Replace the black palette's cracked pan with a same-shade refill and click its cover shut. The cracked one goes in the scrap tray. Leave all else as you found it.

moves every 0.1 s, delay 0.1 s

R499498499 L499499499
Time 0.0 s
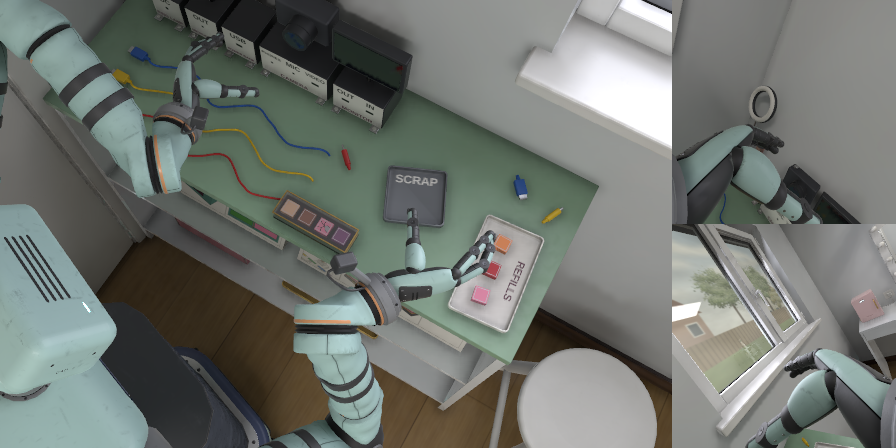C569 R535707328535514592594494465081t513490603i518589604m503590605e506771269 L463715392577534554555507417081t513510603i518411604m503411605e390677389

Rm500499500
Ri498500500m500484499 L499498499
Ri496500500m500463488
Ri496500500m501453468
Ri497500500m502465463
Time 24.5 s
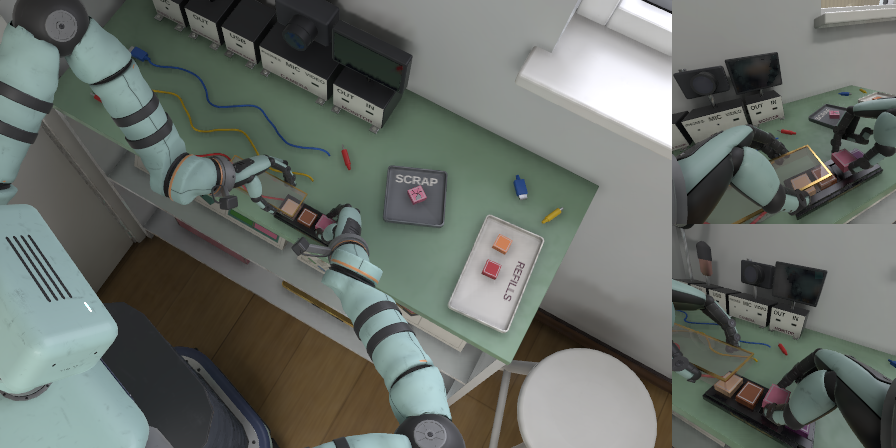C569 R495788360453584527551501586012t513522604i513555606m506538553e527726262 L475782370551581471450500413045t513491604i518433605m504433605e407689390

R498505501
R499504500
R499503499
R500502498
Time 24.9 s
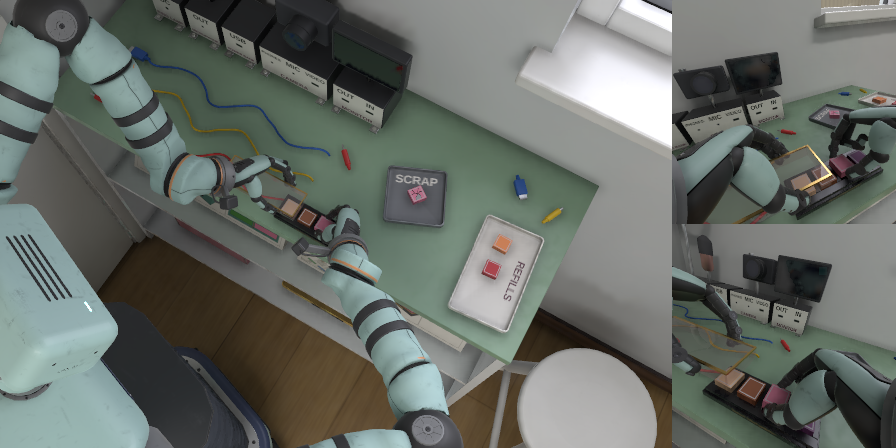C569 R495791360453584527551501586012t514522604i513555605m506538553e527728263 L475782370551581471450500414045t513491604i518433605m504433605e407689390

R501500498
R501500498
R501500498
hold
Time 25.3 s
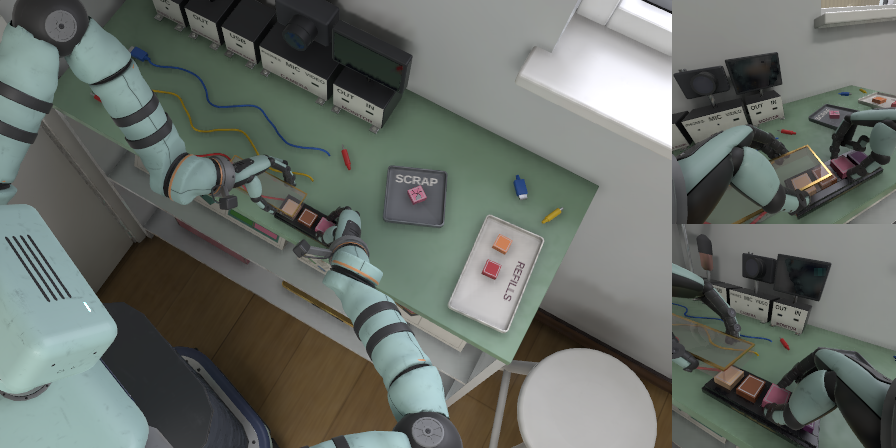C569 R495791359453584527551501586012t514522604i513555606m506538553e527728262 L475782370551581471450500413045t513491604i518433605m504433605e407689390

R499499499t501509498i501491498
Rt500503499i500497499
Rt500499500i500501500
Rt500499500
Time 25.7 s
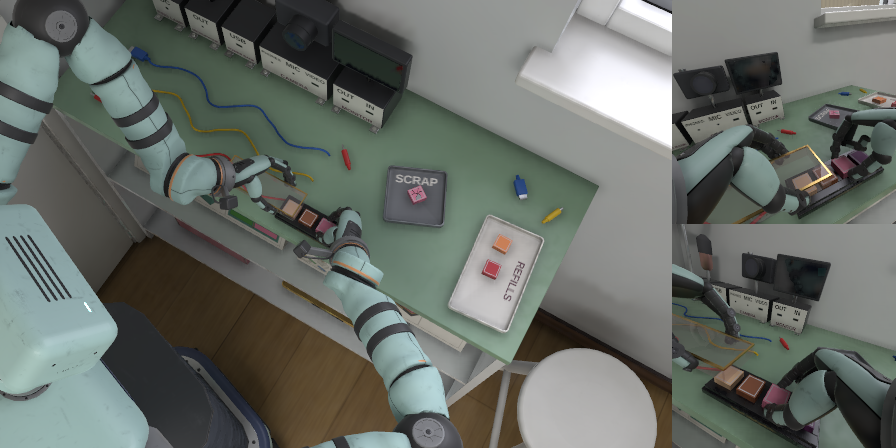C569 R495791359453584527551501586013t514521605i513556605m506538553e527728262 L475782370551581471450500414045t513491604i518433605m504433605e407689390

Rt500499500i500502500
Rt500498500i500503500
Rt500496500i500505500
Ri500506500
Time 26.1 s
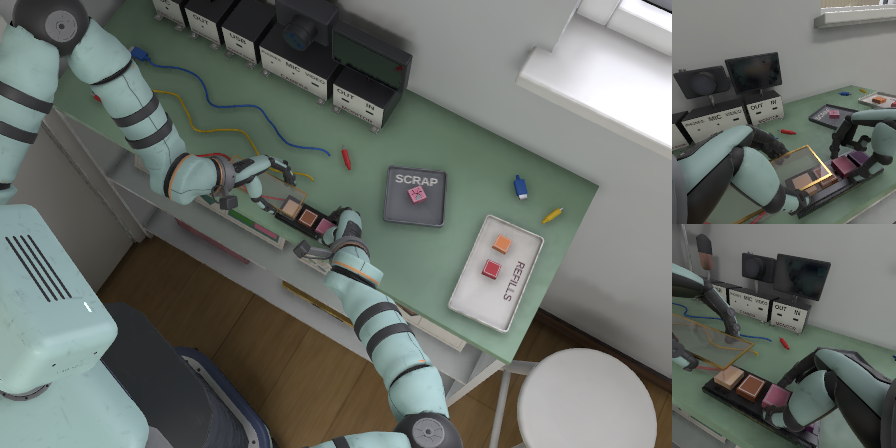C569 R495791359453584527551501586017t513518605i514558605m506538553e527728262 L475782370551581471450500414045t513491604i518433605m504433605e407689390

Rt500499500 Lt502479497i500512499m500508499
R499498500m500499502
Ri499500500m500500505
Rm500500505
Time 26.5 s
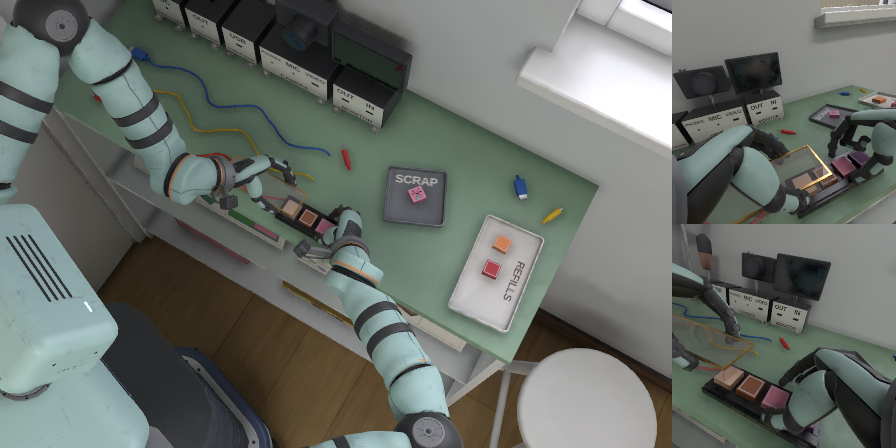C569 R495791360453584527551501586021t513517605i513563605m506537555e527728262 L475782370551581471450500414045t513490605i518433606m504433605e407689390

Rt499500500m499500505
Ri500499500m499500505
hold
R499497499m500500502
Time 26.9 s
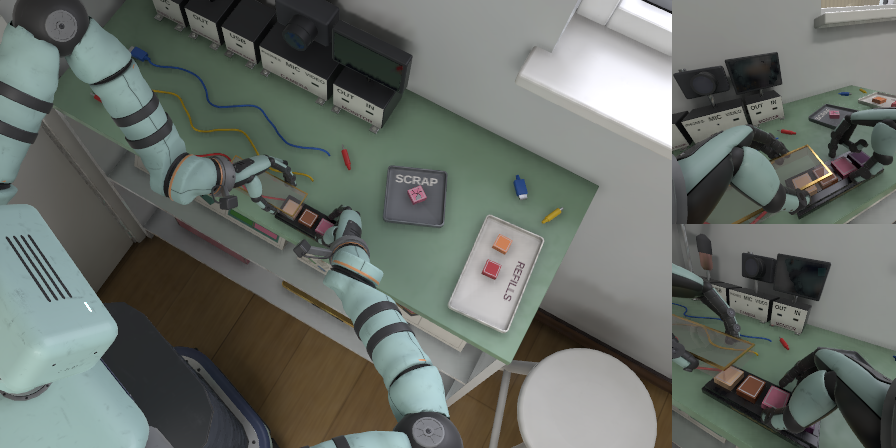C569 R495791360453584527551501586020t513517605i513562605m505537561e527728262 L475782370551581471450500413045t513490605i518433606m504433605e407689390

R499490499m500500501
R501482498
R511482491501500500500
R523486484501500501500 L501499498
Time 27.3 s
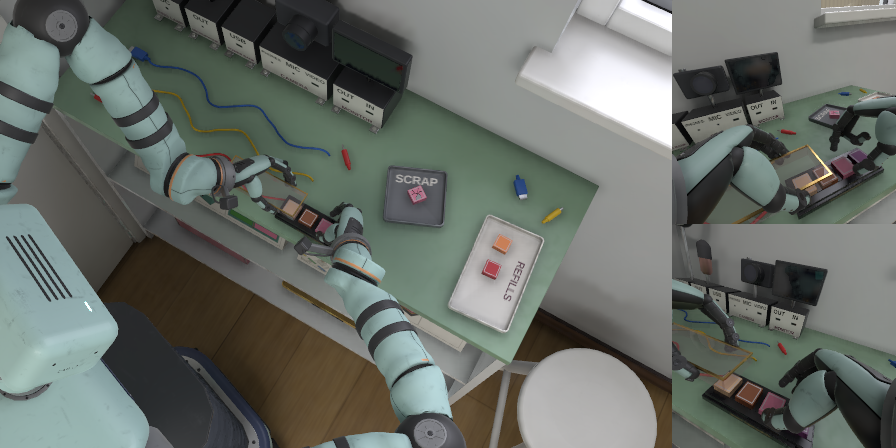C569 R498786358453584528551500586020t513517605i513562605m505537562e528723259 L475782370551581471450500414045t513490605i518433606m504433605e407689390

R531491479501500502500 L509500494
R533493478e501475485 L518501489
R527496482501500501500e499475492 L526503484501501500500
R518497487e498481498 L532504481502501500500
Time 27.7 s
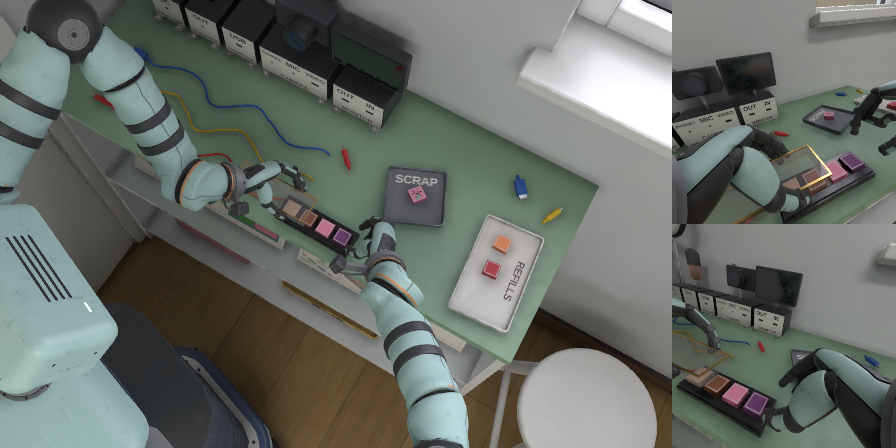C569 R511783350451582529551500586020t513517605i513562605m505537562e528713252 L483783366551581471449501414045t513490605i518433606m504433605e414690386

R509497493 L532504481
L528504482501501500500
L521504485t500480497i500512498m500508498
L515503490
